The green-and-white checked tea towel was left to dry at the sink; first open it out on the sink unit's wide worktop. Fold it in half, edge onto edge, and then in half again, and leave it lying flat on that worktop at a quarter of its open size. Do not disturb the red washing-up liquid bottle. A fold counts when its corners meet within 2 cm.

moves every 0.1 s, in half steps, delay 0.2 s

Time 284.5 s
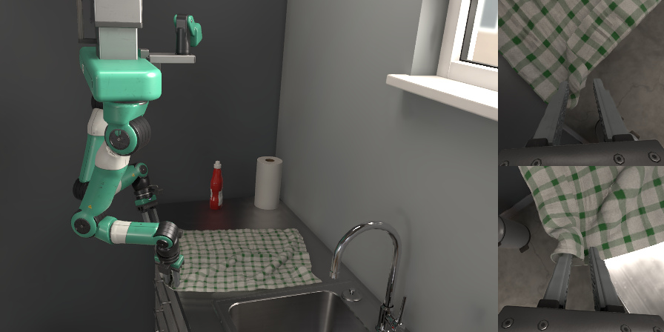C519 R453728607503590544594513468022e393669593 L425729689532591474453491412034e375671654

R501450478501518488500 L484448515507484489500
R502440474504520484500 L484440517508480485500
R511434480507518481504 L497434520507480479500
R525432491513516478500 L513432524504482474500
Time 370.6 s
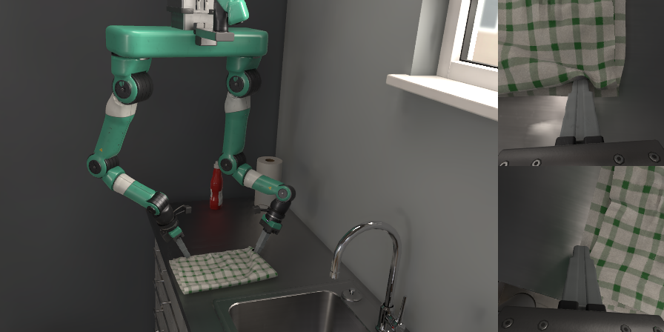C519 R459732657538589524553500415000e385650662 L520732664462591481456500590000e494656703

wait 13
L500502500
hold
L500504500
hold
hold
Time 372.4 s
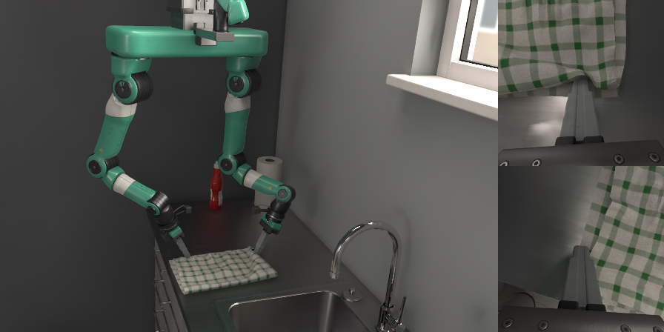C519 R459732657538589524553500415000e385650662 L520732664462591481456500590000e495656703

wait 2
L500504502
L503504503
L505504503
L507502504
L509502504
L509504504
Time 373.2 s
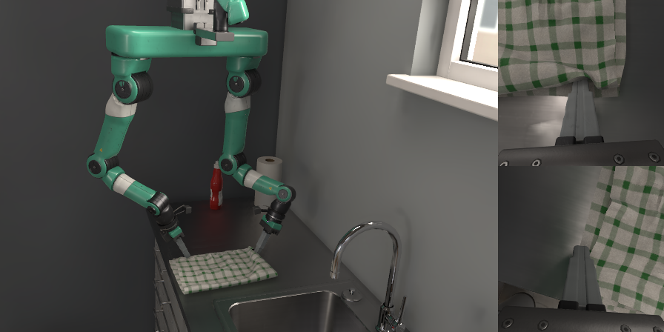C519 R459732657538589524553500415000e385650662 L520732664462590481456500590000e495656703

hold
L506502501
hold
L504502501
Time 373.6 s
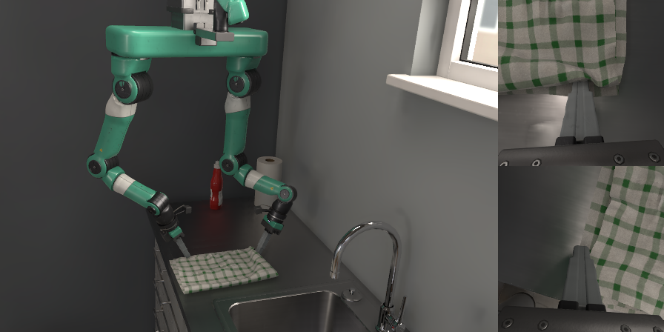C519 R459732657538589524553500415000e385650662 L521732665462590481456500590000e496656702

hold
hold
R498498500
R498494500500498500500 L501504502
R497488497500494500500
